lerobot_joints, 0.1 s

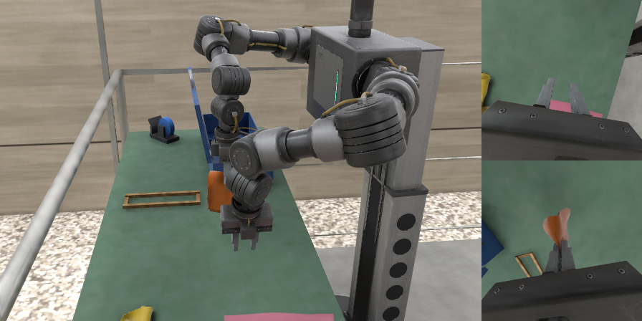R joints 102 -8 -108 98 -69 8 24, 429 49 168, 1 0 -100, 13 99 0, 3. L joints 106 61 -125 115 -53 12 48, 436 343 143, -2 -34 -94, -100 7 0, 30. Torso joints 778. Base. Camera 615 1271 786, -16 -90 -41, -98 18 0
{"right_j1.pos": 101.7, "right_j2.pos": -8.4, "right_j3.pos": -107.7, "right_j4.pos": 97.9, "right_j5.pos": -69.2, "right_j6.pos": 8.4, "right_j7.pos": 23.8, "right_grip.pos": 3, "left_j1.pos": 105.6, "left_j2.pos": 61.2, "left_j3.pos": -124.5, "left_j4.pos": 114.7, "left_j5.pos": -53.3, "left_j6.pos": 11.7, "left_j7.pos": 48.1, "left_grip.pos": 27, "t1.pos": 778.0, "forward.pos": 0.0, "left.pos": 0.0, "turn_left.pos": 0.0}

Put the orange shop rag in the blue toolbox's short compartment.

{"right_j1.pos": 104.2, "right_j2.pos": -4.8, "right_j3.pos": -107.4, "right_j4.pos": 103.6, "right_j5.pos": -68.7, "right_j6.pos": 9.8, "right_j7.pos": 34.4, "right_grip.pos": 2, "left_j1.pos": 105.4, "left_j2.pos": 61.2, "left_j3.pos": -124.6, "left_j4.pos": 114.7, "left_j5.pos": -53.1, "left_j6.pos": 11.6, "left_j7.pos": 48.0, "left_grip.pos": 27, "t1.pos": 779.2, "forward.pos": 0.1, "left.pos": 0.0, "turn_left.pos": 0.0}
